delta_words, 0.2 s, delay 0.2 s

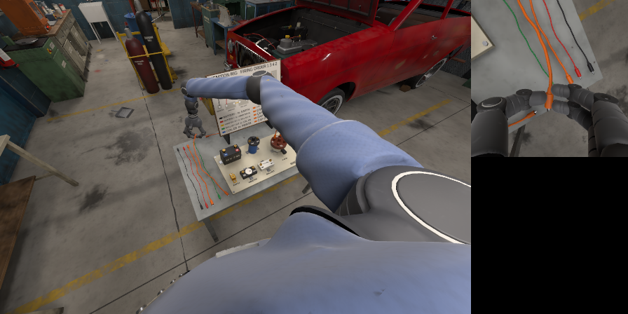R -285 792 793, -12 99 -4, -99 -11 12, 6, tips 0 -16 159, 15 12 160, -15 15 160. Base. Camera 1724, 0 79 61, 100 0 0

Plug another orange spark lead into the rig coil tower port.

R left 2 up 54 near 29 tipnear 5 cw 28 tipleft 5 close 6t500506497i500495497m500496498 B500500500
